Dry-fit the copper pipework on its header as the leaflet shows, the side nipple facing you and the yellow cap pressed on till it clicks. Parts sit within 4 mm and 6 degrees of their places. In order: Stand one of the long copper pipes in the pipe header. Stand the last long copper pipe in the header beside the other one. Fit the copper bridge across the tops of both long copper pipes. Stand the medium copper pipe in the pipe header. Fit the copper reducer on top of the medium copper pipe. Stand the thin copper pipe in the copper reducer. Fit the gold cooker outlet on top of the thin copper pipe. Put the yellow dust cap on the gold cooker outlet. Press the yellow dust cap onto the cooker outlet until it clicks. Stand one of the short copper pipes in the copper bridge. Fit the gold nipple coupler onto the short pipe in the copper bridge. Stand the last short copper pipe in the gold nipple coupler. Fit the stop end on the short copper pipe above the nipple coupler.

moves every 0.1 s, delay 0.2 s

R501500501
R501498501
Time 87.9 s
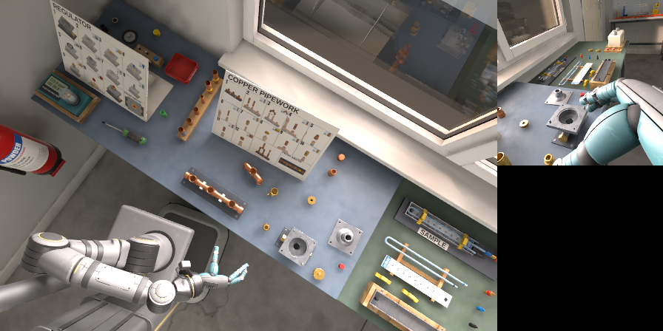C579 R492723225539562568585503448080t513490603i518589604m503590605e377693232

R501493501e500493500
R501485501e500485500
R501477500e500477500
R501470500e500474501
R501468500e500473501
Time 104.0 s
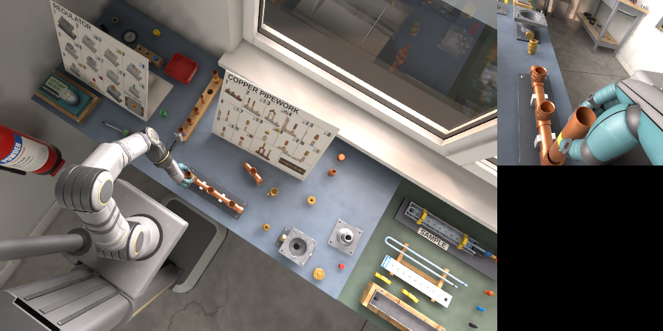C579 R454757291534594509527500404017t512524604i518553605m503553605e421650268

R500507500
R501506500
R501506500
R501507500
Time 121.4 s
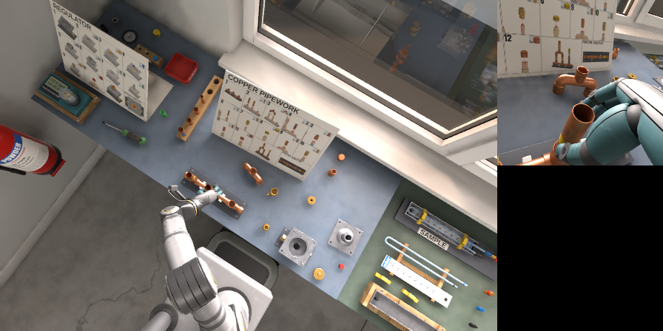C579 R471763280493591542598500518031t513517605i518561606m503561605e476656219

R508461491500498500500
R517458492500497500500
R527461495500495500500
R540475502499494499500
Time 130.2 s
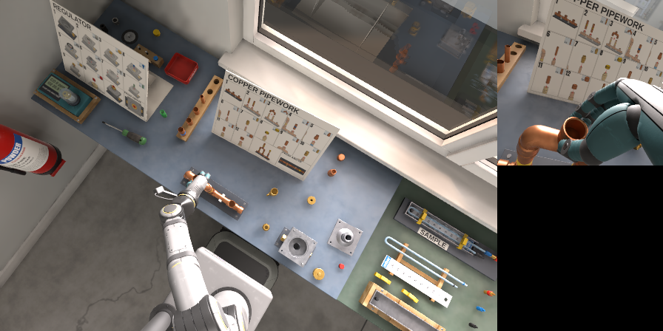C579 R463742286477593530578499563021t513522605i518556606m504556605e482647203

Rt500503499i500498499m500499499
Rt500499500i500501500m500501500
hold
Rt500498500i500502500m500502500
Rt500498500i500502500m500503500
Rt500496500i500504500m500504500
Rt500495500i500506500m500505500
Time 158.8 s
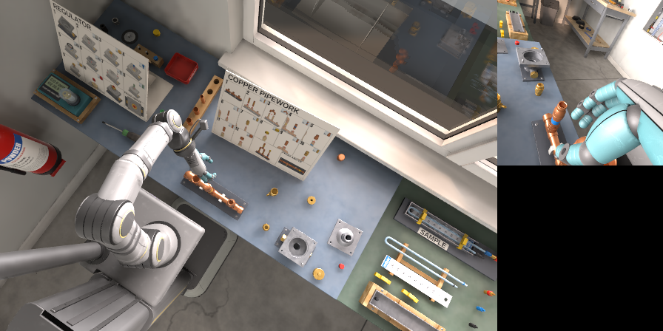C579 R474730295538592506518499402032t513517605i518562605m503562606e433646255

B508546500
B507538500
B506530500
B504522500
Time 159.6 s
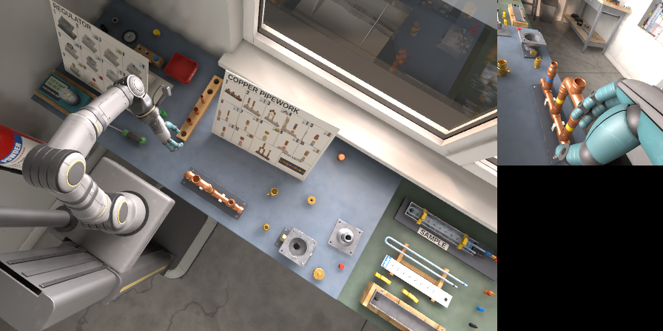C579 R449730318538592506518499402032t513517605i518562605m503562606e408646277

B527521500
B536528500
B542533500
B547537499
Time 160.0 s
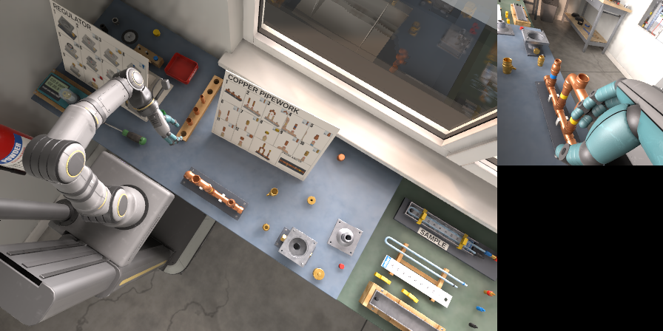C579 R448730326538592506518500402032t513517605i518562605m503562606e407646286

B550539499
B550539500
B547537500
B543534499
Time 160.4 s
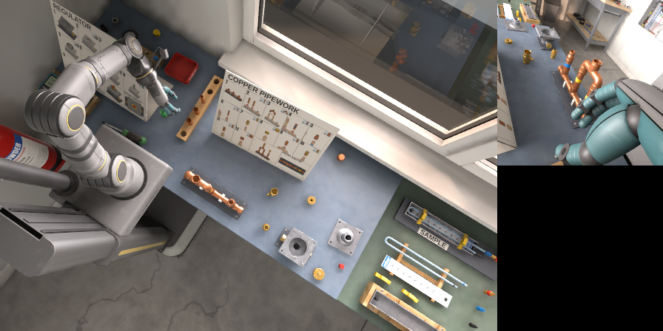C579 R446730351538592506518499402032t513517605i518562605m503562606e404646310

B536528499
B528522500
B518514500
B508506500
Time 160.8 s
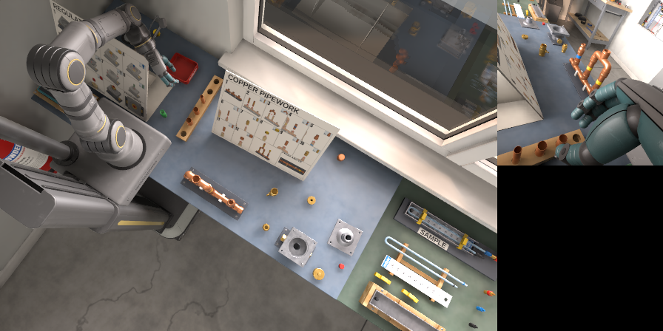C579 R443730375538592506518499402032t513517605i518562605m503562606e402646334

hold
hold
hold
hold
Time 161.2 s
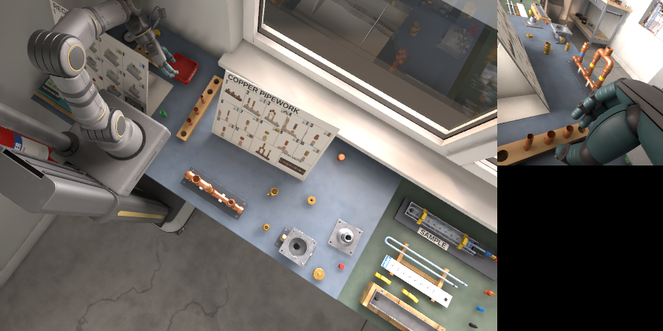C579 R443730381538592506518499402032t513517605i518562605m503562606e402646340

hold
hold
R507505500500502499500
R514511500500504499500
R525520500501506497500
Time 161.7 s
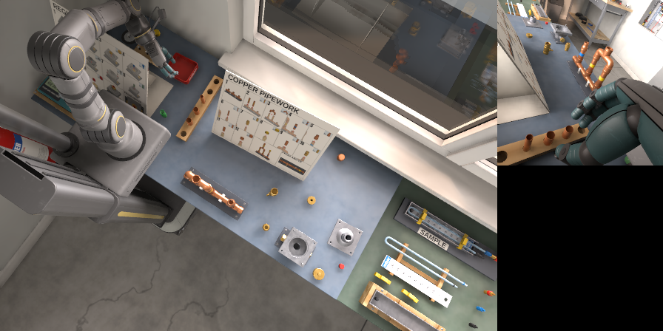C579 R443730381538592506518499402032t513517605i518562605m503562606e402646340

R533528499501507496500
R537537496501508495500
R536544493501509495500
R527550489501509497500
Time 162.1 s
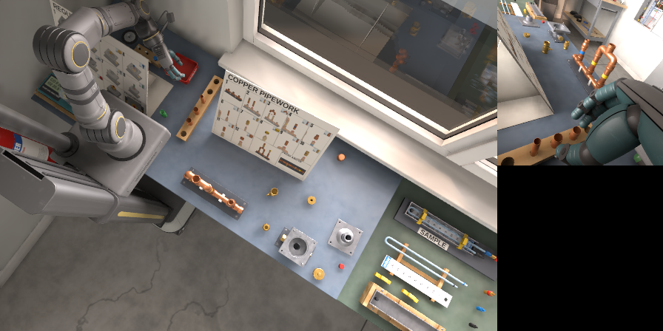C579 R449736381541591504512499401032t513517605i518562605m503562606e403648346

R516554486501510500500
R506554485501510503500
R500549486501510505500
R498536490501509505500
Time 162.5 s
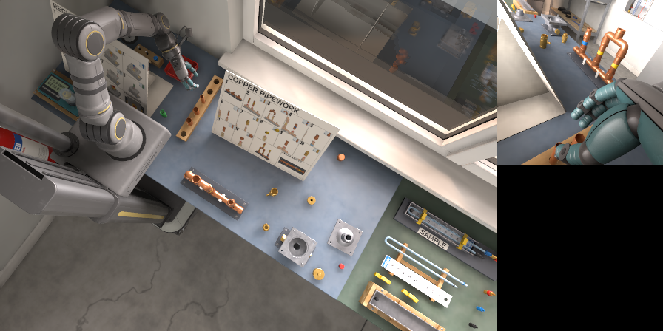C579 R459751378544590500501500400032t513517605i518562605m503562606e408654357

R498523493500508504500
hold
R500504498500503501500
hold
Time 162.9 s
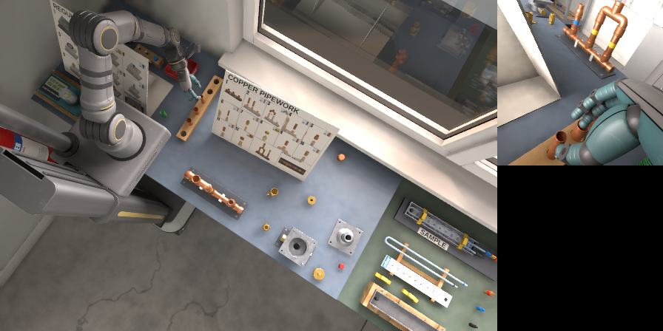C579 R459765374540592496491500400032t513517605i518562605m503562606e413660364

hold
R502506500e507503501
R504513500e512507503
R506520499
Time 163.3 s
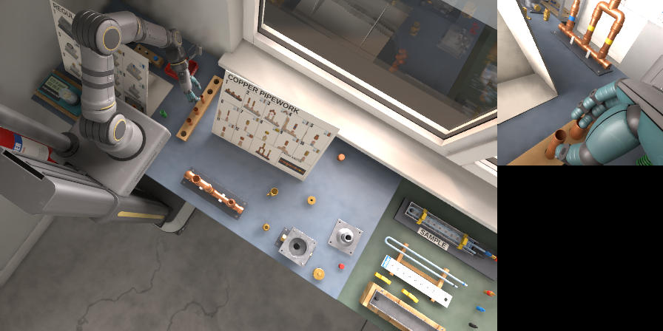C579 R458766373539592495488500401032t513517605i518562605m503562606e413661364

R507523499t500504500i500498501m500497500
R506521499i500499500m500498499
R505518499t500507499i500497499m500497499e510511506
R504511499t500501500i500498500m500499500
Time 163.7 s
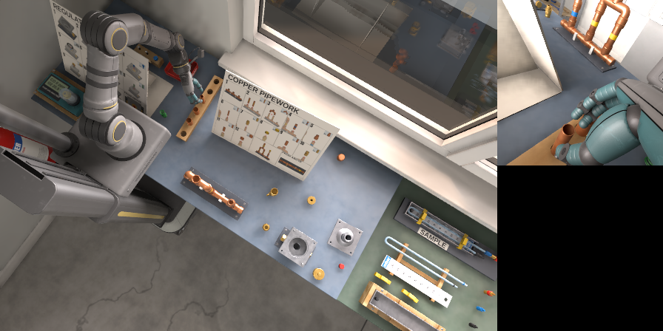C579 R460771373539592495488500401031t513518605i518562605m503561606e417664366

Rt500504499i500496500m500498500
Rt500498500i500499500m500499500
Rt500501500i500498500m500498500
Rt500503500i500496500m500496500
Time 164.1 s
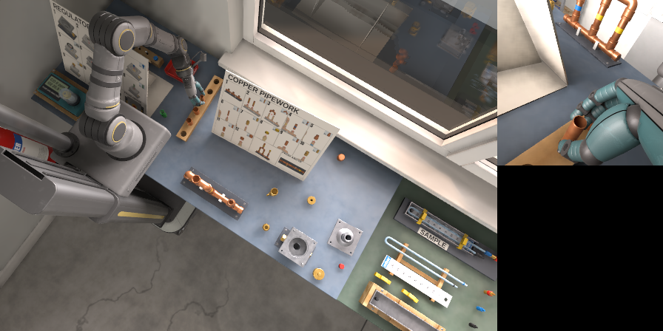C579 R461776373539592495488500401023t513522604i518558605m503558605e420667368

Rm500496500
Rt500504500i500495500m500495500
Rt500503500i500495500m500495500
Rt500503500i500495500m500495500
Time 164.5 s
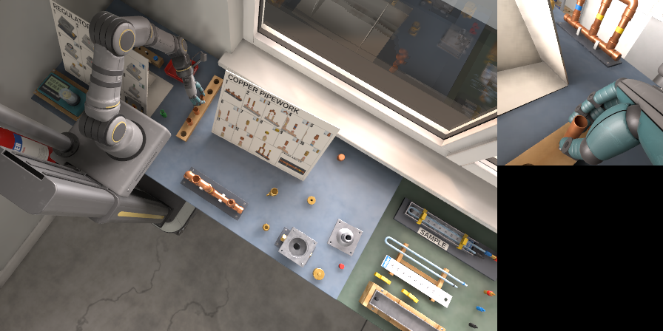C579 R461776373539592495488500401016t513525604i518554605m503554605e420667368

Rt500503500i500495500m500495500
Rt500501500i500499500m501500500
Rt500505499i500498499m500500499
Rt500505498
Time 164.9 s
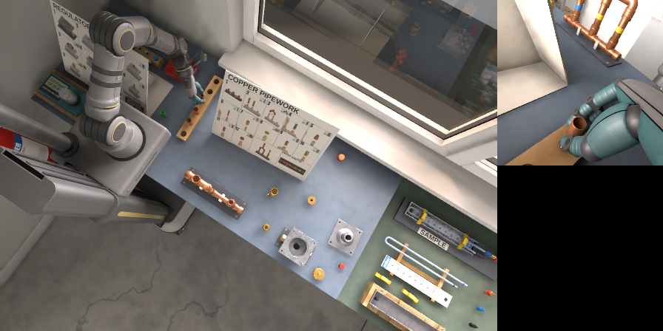C579 R461776373539592495488500401010t513527605i518549606m503550606e420667368

Rt500506498i499496499m500497499
hold
Rt500503499i500497499
Ri500497499
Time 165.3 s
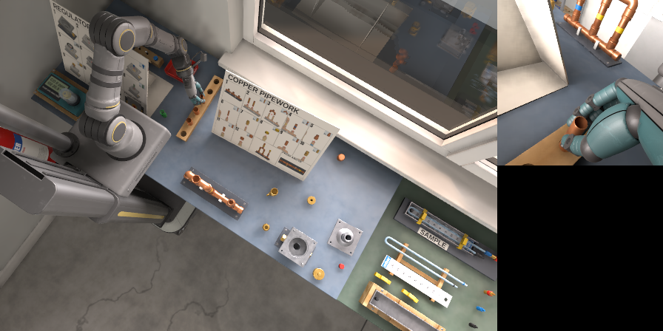C579 R461776373539592495488500401009t513528604i518549605m503550605e420667368

hold
hold
R500492500
R501484499
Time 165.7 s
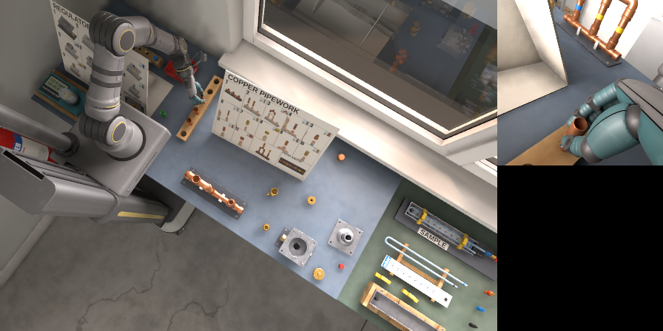C579 R461776373539592495488500401009t513527604i518549605m503550605e420667368

R501479496
R503479490500501500500
R506478478500502500500t501505499
R509477466500503501500
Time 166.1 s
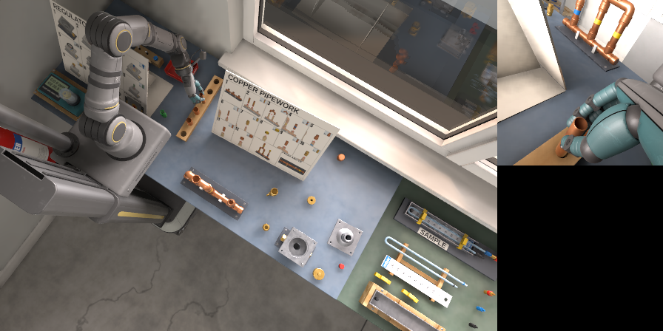C579 R461771372539592495488500401009t513527604i518549605m503549605e419665366

R511474454500503501500
R513472445500503500500
R514471440500503500500
R515471439500503500500i500497499
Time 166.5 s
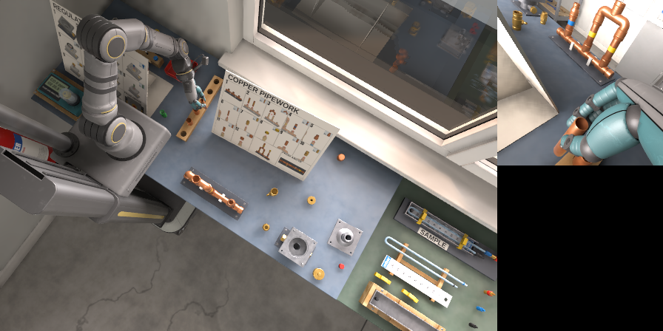C579 R464763361538592495485500401009t513528604i518549605m503549605e418658358

R515471438500504500500t500506499
R515471438499504500500
R515471438499504500500
R516472438499504500500
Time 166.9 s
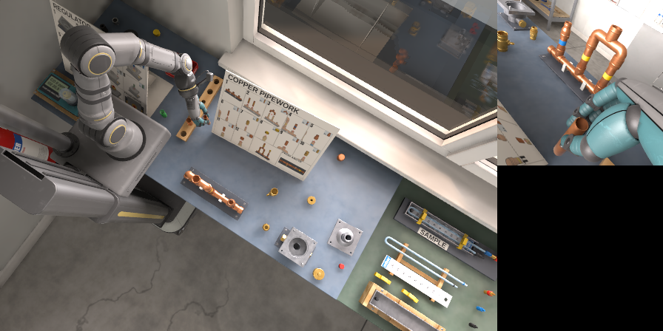C579 R469754341538592494482501402008t513528604i518549605m503549605e416650344

R517473438499504500500
R517473438499504500500
R518474438499505500500
R519476438500506499500
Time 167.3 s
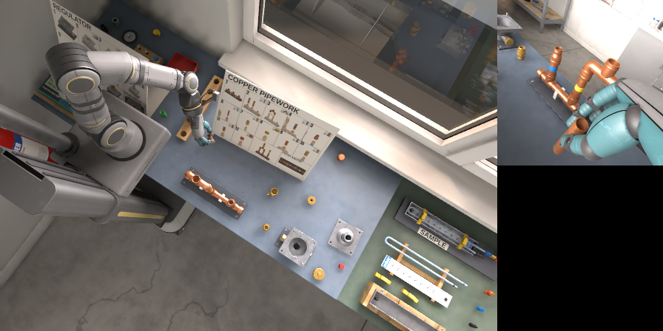C579 R474745320538592492477501403008t513528605i518549605m503550605e411645331

R521480438500508499500
R524484438499510499500
R525491437499512500500
R526498437499514500500
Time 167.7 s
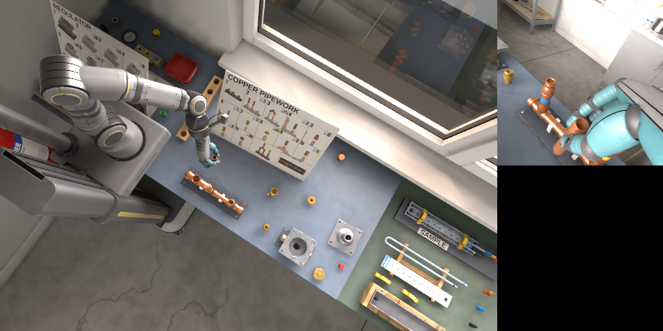C579 R480737300537592490470501404008t513528605i518549605m503550605e408644324

R524504439499514500500
R521507444499513499500
R516508455499510499500
R511506467500508499500
